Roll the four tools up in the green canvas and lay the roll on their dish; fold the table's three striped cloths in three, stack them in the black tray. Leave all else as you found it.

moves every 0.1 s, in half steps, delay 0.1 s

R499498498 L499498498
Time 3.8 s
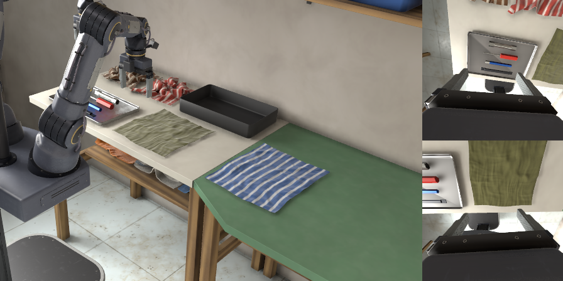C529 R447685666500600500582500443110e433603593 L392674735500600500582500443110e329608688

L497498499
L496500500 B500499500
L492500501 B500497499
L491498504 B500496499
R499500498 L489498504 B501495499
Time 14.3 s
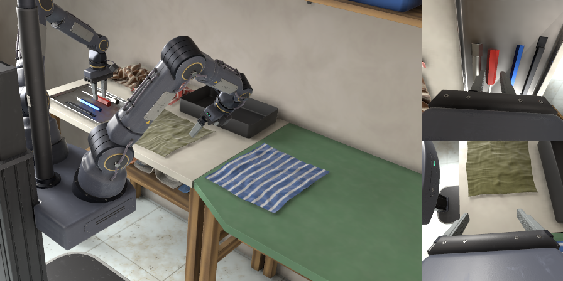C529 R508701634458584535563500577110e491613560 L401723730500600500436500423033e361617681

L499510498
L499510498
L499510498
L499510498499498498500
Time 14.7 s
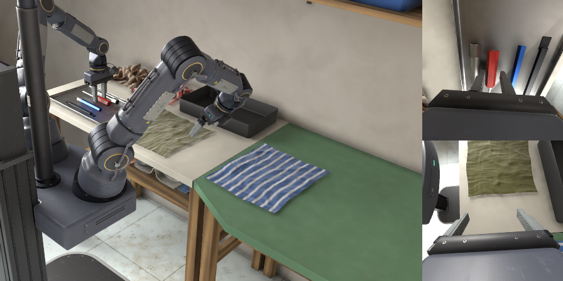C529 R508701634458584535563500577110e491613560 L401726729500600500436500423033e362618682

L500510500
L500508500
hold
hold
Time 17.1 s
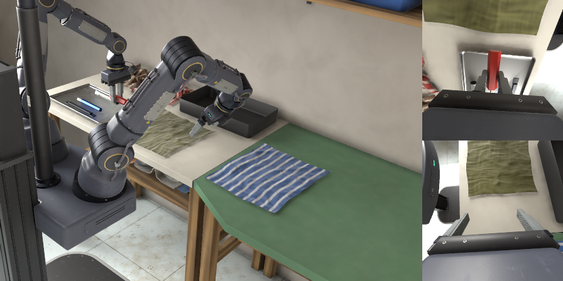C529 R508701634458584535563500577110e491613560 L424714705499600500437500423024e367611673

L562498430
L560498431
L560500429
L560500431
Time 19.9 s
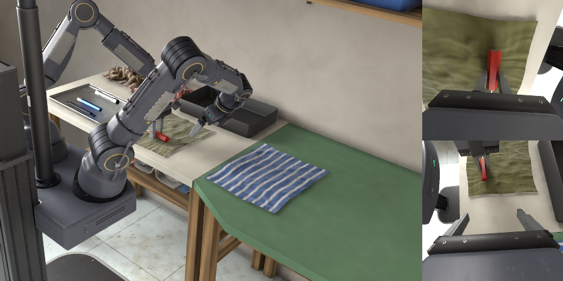C529 R508701634458584535563500577110e491613560 L466726660500600500437500423024e405619665

L498504501
L498504501
L498506501
L498506501
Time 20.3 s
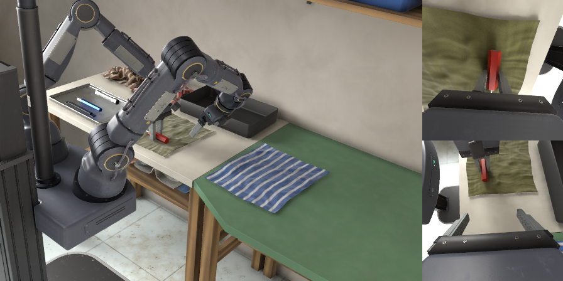C529 R508701634458584535563500577110e491613560 L466728660500600500437500423024e405619666

L498506501
L497504499
L497498499
hold
hold
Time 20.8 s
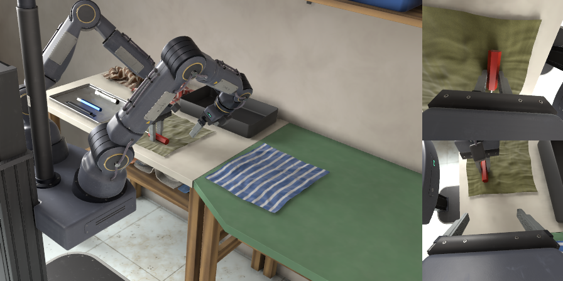C529 R508701634458584535563500577110e491613560 L466729661500600500437500423024e406619666

hold
hold
hold
L498500501500500500510
L498500501500500500508
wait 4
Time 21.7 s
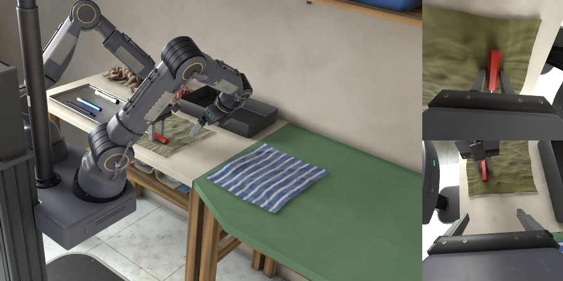C529 R508701634458584535563500577110e491613560 L466729661500600500437500423032e406620666

hold
L497498499
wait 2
L497482499
L496462501
L490444508
L480438521
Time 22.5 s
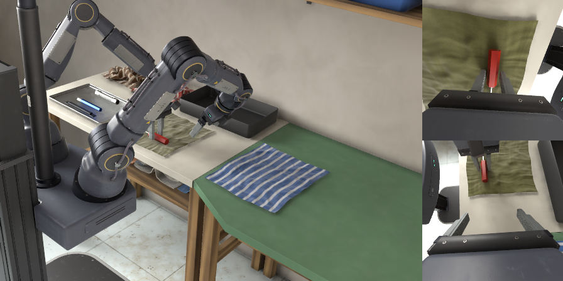C529 R508701634458584535563500577110e491613560 L466725661500600500437500423032e404618665

L463446541
L448460559500498500500
L440478569
L438492577
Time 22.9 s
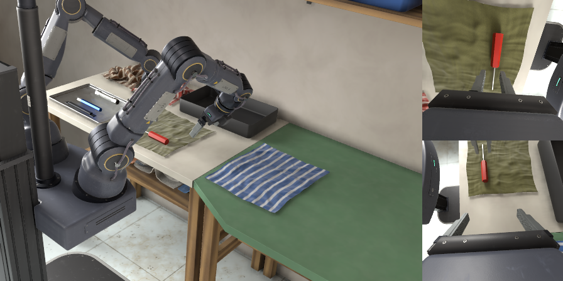C529 R508701634458584535563500577110e491613560 L459714669500600500437500422032e393613667

L440500576
L439500578
L440500576
L439500578
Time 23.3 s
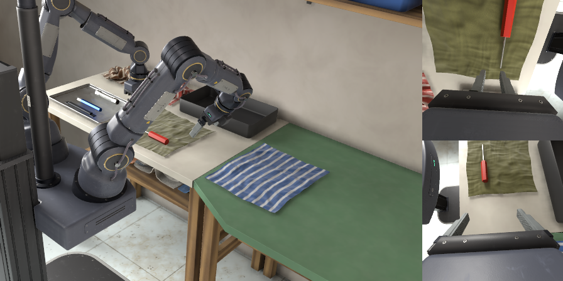C529 R508701634458584535563500577110e491613560 L447713685500600500437500422032e382612671

L441500578
L441500578
L442500575
L440500576
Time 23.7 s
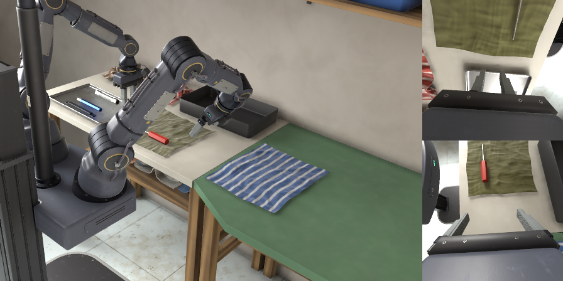C529 R508701634458584535563500577110e491613560 L434714702500600500437500422032e374613674

L442500575
L439502578
L440502576
L440504576
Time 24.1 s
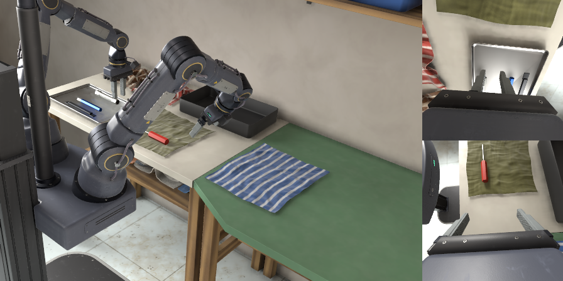C529 R508701634458584535563500577110e491613560 L422714718500600500437500422032e368615677

L447508567
L451514556
L460522544
L468526534
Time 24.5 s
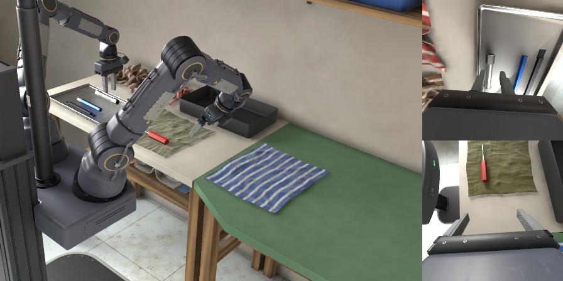C529 R508701634458584535564500577110e491613560 L410716733500600500437500422032e365618682

L478524522
L487518512
L493508505
L498502501
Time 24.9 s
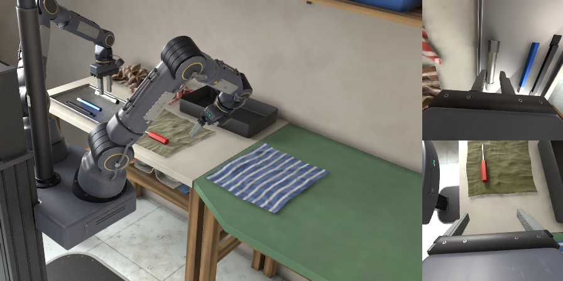C529 R508701634458584535563500577110e491613560 L405721738500600500437500422032e364622685

hold
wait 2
L499502498
L500508500
L500512500
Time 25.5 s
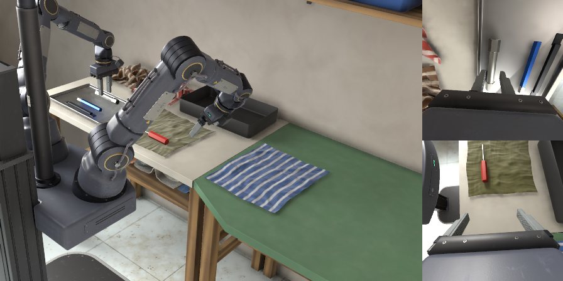C529 R508701634458584535563500577110e491613560 L405722738500600500437500422032e364622686

L500510500
L499510498
L499510498
L502510499
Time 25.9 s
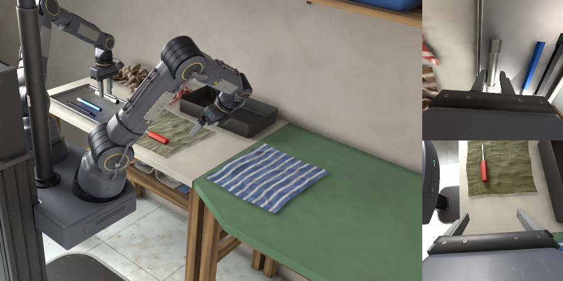C529 R508701634458584535563500577110e491613560 L406724739500600500437500422032e365623687

L502510499502502499500
L502510499
L499508498
L499506498
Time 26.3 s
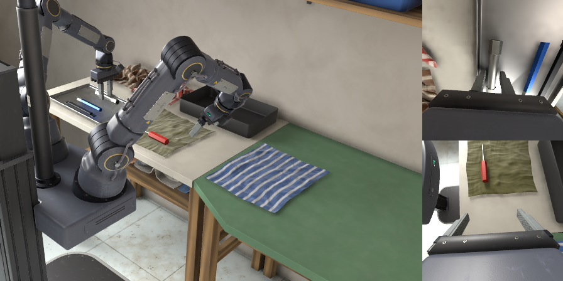C529 R508701634458584535563500577110e491613560 L406727739500600501436500423032e365624688

hold
hold
L499498498500500500476
hold
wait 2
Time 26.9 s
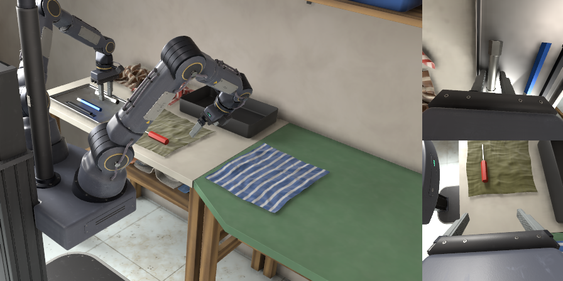C529 R508701634458584535563500577110e491613560 L406728739500600500436500423032e365624688

hold
hold
hold
hold
L497480499
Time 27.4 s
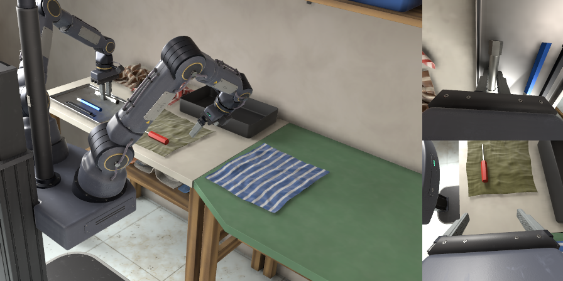C529 R508701634458584535563500577110e491613560 L406728739500600500436500423019e365624688

L501462497499500498500
L510446487
L520442475
L535448454
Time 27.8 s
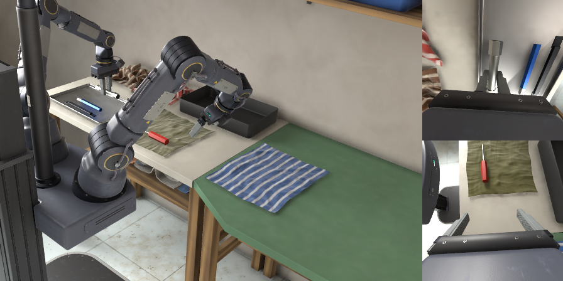C529 R508701634458584535563500577110e491613560 L407720737501600500436501423019e364622685

L548464438498498501500
L558480429
L560494429
L559498427
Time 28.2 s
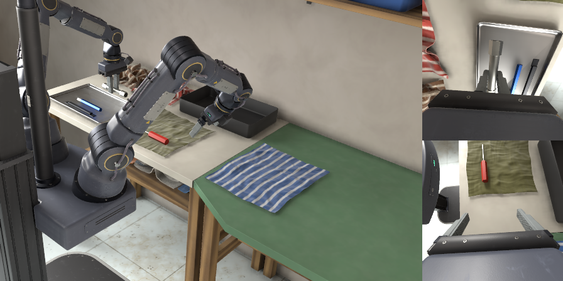C529 R508701634458584535563500577110e491613560 L418714724500600500437500422019e366616679

L561498426
L559498427
L561500426
L562498428
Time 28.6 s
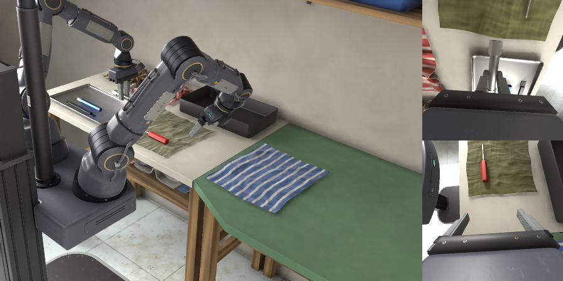C529 R508701634458584535563500577110e491613560 L431714709500600500437500422019e371614676

L560498429
L560498429
L562500428
L562500428
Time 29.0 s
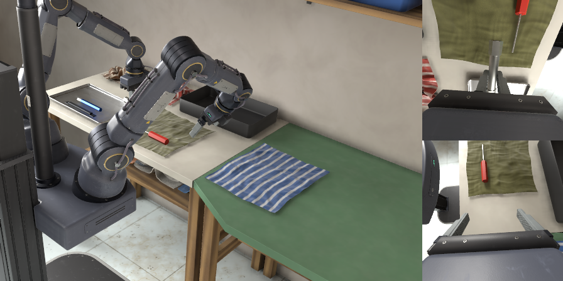C529 R508701634458584535563500577110e491613560 L444713694500600500437500422019e379613673

L562500428
L556506436
L549516446
L537524459
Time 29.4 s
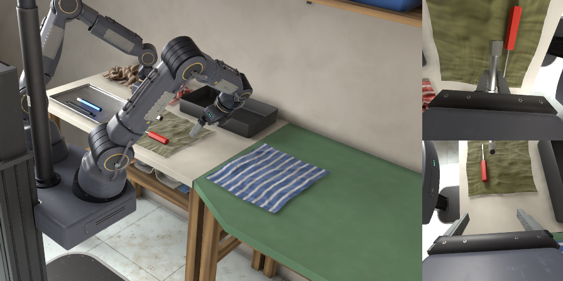C529 R508701634458584535563500577110e491613560 L457715680500600500437500422019e389614671

L528526467
L518522480
L512516487
L504508494
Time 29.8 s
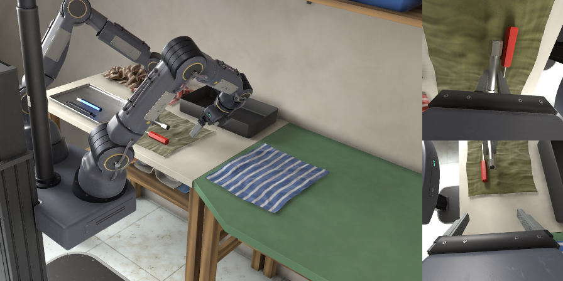C529 R508701634458584535563500577110e491613560 L463720674500600500437500422019e397617670

hold
hold
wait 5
L498502501
L496506501
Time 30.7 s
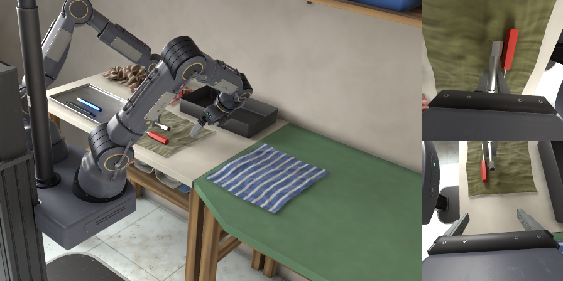C529 R508701634458584535563500577110e491613560 L463721673500600500437500422019e398618670

L496510501
L496510500
L496510500
L496510500
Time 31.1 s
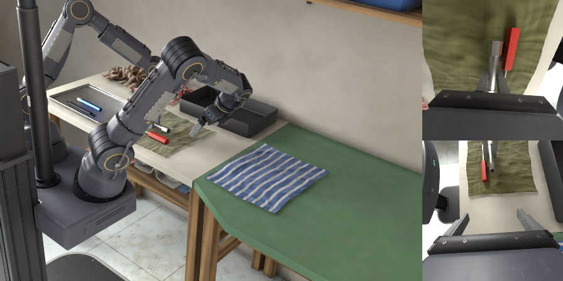C529 R508701634458584535563500577110e491613560 L463723673500600500437500422019e399618670

L496510500
L496508501
L496508501
L497510499
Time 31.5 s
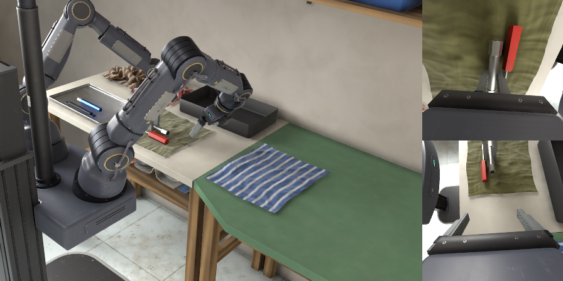C529 R508701634458584535563500577110e491613560 L462726674500600500437500422019e400619671

L497510499502502499500
L496510500
L496510500
L496508501
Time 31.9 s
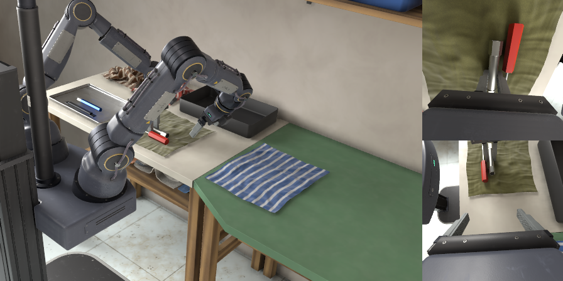C529 R508701634458584535563500577110e491613560 L462728674501600500436501423019e400620671

L498504501
L497498499
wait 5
L500500500500500500510
L500500500500500500508
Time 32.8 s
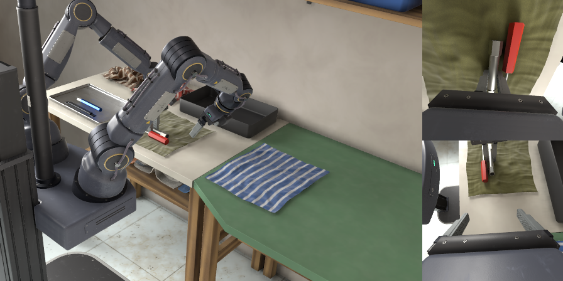C529 R508701634458584535563500577110e491613560 L462729674501600500436501423019e401620671

hold
hold
hold
hold
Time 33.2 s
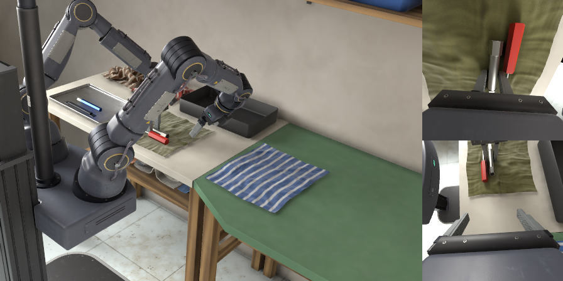C529 R508701634458584535563500577110e491613560 L462729674500600500436501423027e401620671

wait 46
L497482499
L496464500500498500500
L490446506
L479440513499500503503
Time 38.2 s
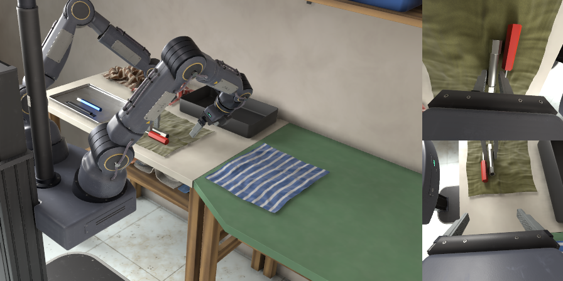C529 R508701634458584535563500577110e491613560 L462724674500600500437500422027e399619670

L457448528
L438462540500500500500
L424478548
L422490548
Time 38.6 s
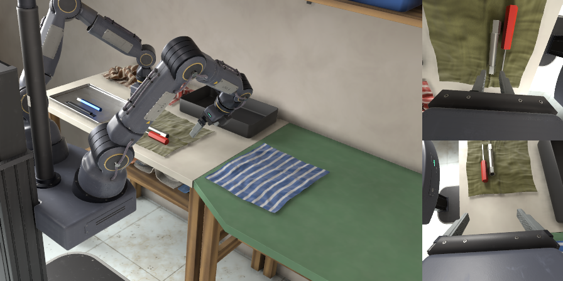C529 R508701634458584535563500577110e491613560 L452714680500600500437500422030e389614670

L423498550
L422500548
L419500550
L422500546
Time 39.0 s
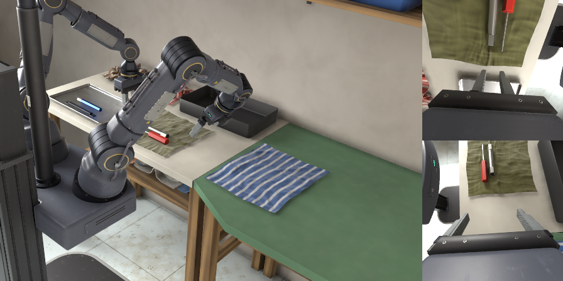C529 R508701634458584535563500577110e491613560 L436714691500600500437500422030e376611671

L422500546
L422500548
L422500548
L422502546
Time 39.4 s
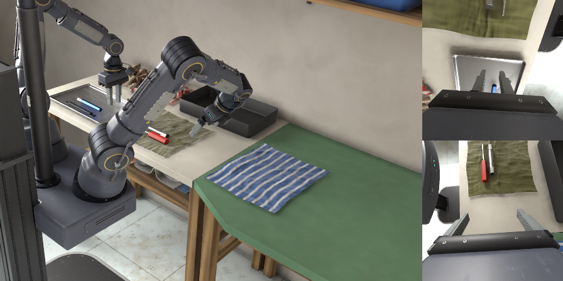C529 R508701634458584535563500577110e491613560 L420714702500600500437500422030e365610670

L420502547
L422504548
L430510545
L440518539
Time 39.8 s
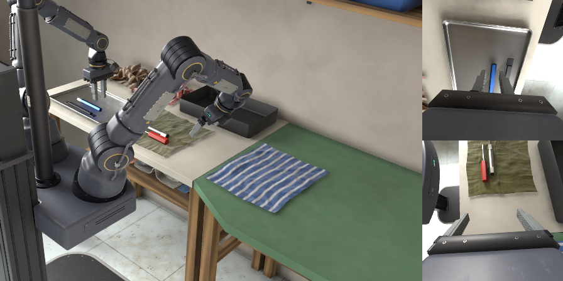C529 R508701634458584535563500577110e491613560 L403715712500600500437500422030e358609669

L455524529
L468526522
L477524513
L486518508
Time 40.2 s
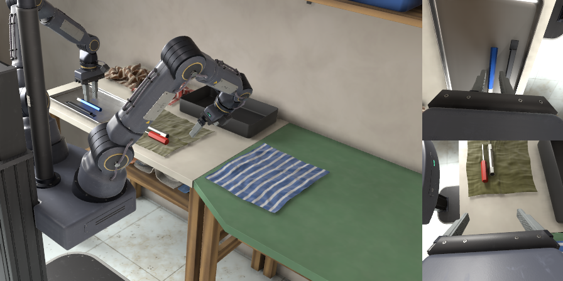C529 R508701634458584535563500577110e491613560 L395720718500600500437500422030e356611671

L493510503
hold
hold
L499498498
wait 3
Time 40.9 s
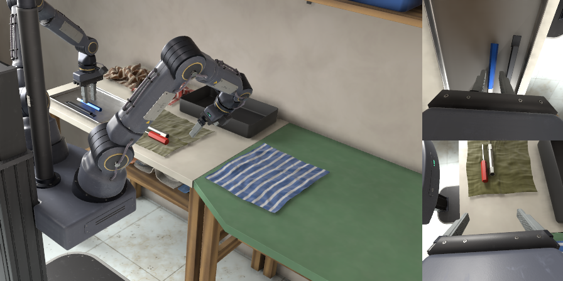C529 R508701634458584535563500577110e491613560 L393722719500600500437500422030e356612673

L501498497
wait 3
L499502498
L497506499
L498510501
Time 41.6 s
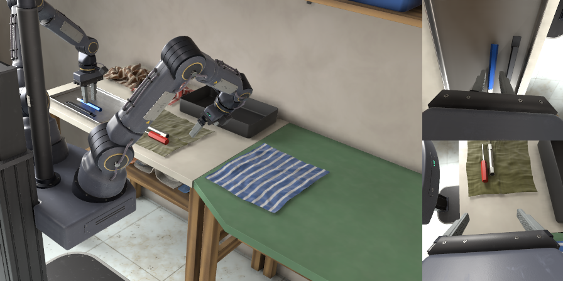C529 R508701634458584535563500577110e491613560 L394722719500600500437500422030e356612673

L498510501
L498510501
L498510501
L498512501
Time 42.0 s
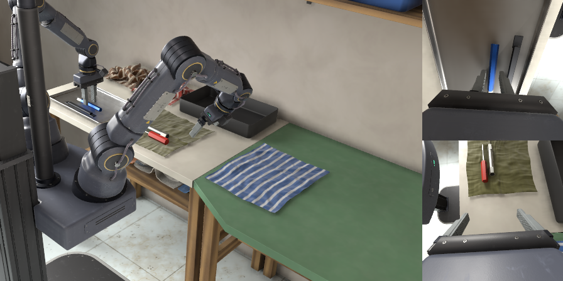C529 R508701634458584535563500577110e491613560 L393725719500600500437500422030e356613674

L498512501
L497510499
L497508499
hold
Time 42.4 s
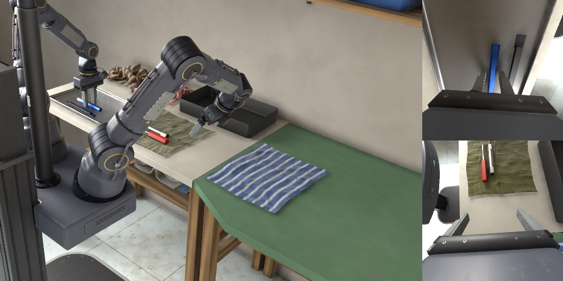C529 R508701634458584535563500577110e491613560 L393727719500600500437500422030e357614676

hold
hold
L500498500500500500477
hold
hold
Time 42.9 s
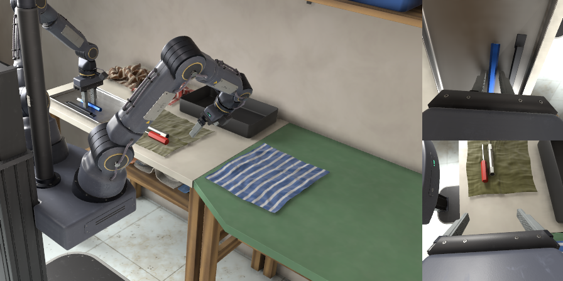C529 R508701634458584535563500577110e491613560 L393728719500600500437500422030e357614676

hold
hold
hold
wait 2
L499482498
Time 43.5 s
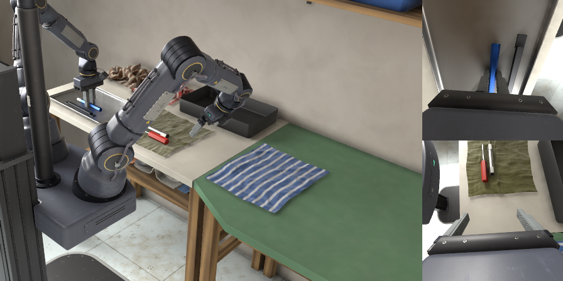C529 R508701634458584535563500577110e491613560 L393728719500600500437500422016e357614676

L501464497
L509448490502500499500
L520444481
L540450465
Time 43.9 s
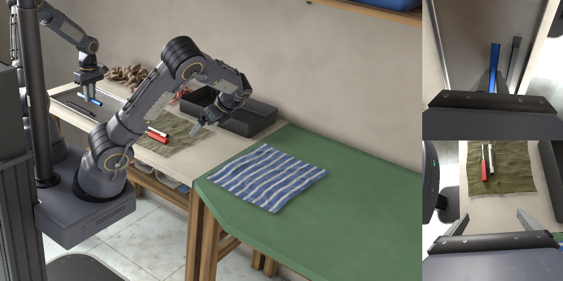C529 R508701634458584535563500577110e491613560 L395720718500600501437500422016e356612673

L557460454
L567476447
L571490446
L573498445
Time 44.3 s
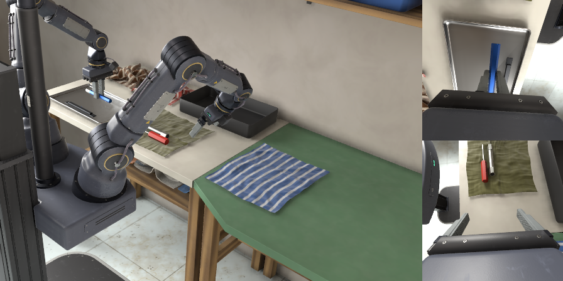C529 R508701634458584535563500577110e491613560 L407713709500600501437500422016e357609668

L574498447
L573498445
L571498446
L573500445
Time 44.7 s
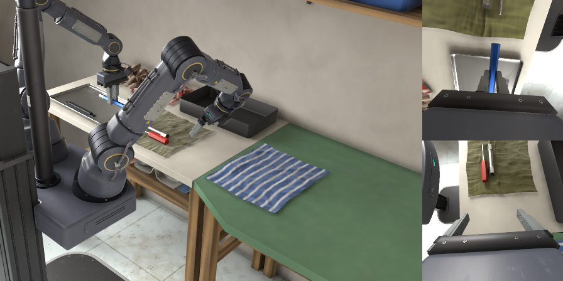C529 R508701634458584535563500577110e491613560 L422713698500600501437500422016e364609669

L574500449
L574498449
L572498448
L569498446
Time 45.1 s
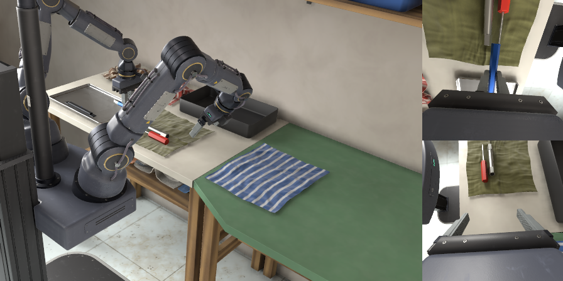C529 R508701634458584535563500577110e491613560 L438713687500600501437500422016e374610670

L571498446
L574498447
L572500448
L562510451
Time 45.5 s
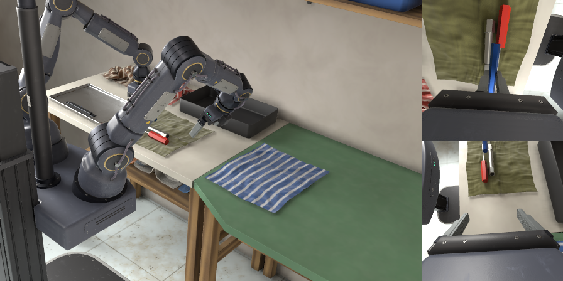C529 R508701634458584535563500577110e491613560 L454713675500600501437500422016e386612669

L550522458
L537530468
L527530476
L516524485
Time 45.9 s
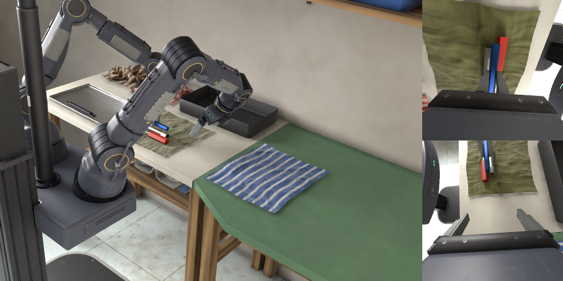C529 R508701634458584535563500577110e491613560 L464718667499600501437500422016e398616667

L509518490
L502510495
L499502498
hold
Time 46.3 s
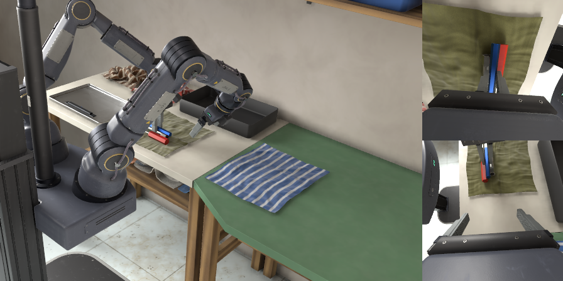C529 R508701634458584535563500577110e491613560 L466722665500600501437500422016e402618667

hold
hold
hold
L496498501
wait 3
L497500499
L497504499
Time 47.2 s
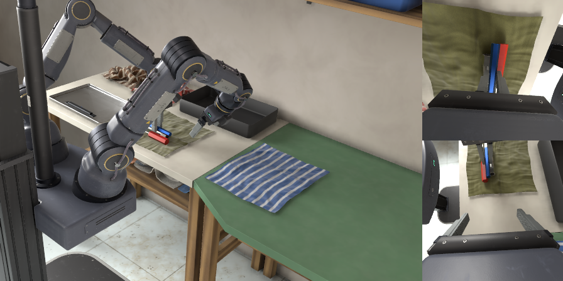C529 R508701634458584535563500577110e491613560 L466722665500600501437500422016e402618667

L497506499
L500508500497500499500
hold
L497502499
